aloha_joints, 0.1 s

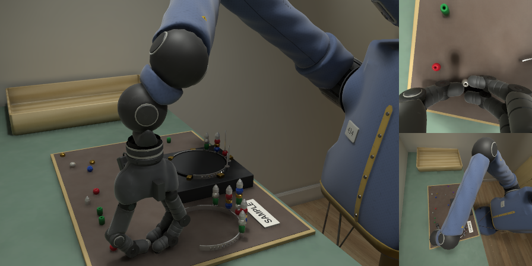R joints 129 -5 -118 88 -60 39 -19, 717 233 792, 0 0 -100, -92 -39 0, 3, tips 0 -14 158, 15 13 160, -15 9 159. Torso joints 335. Base. Camera 767 856 1262, -20 -91 -37, -98 22 0
[2.243, -0.091, -2.052, 1.533, -1.042, 0.686, -0.327, 0.02, 0.000, -0.014, 0.158, 0.015, 0.013, 0.160, -0.015, 0.009, 0.159, 0.335, 0.000, 0.000, 0.000]

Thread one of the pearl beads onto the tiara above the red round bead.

[2.273, -0.068, -2.036, 1.556, -1.055, 0.704, -0.328, 0.00, 0.000, -0.012, 0.157, 0.015, 0.009, 0.159, -0.015, 0.007, 0.158, 0.335, 0.000, 0.000, 0.000]
